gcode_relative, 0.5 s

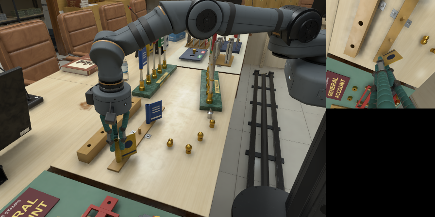R 619 387 77, 4 0 -100, -33 -94 -1, 17. Base. Camera 295 844 535, 30 -80 -52, -94 -35 0

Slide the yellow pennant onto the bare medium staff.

G91 G1 X-9.6 Y-28.8 Z71.3 A0.1 B0.4 C2.7 S12.9
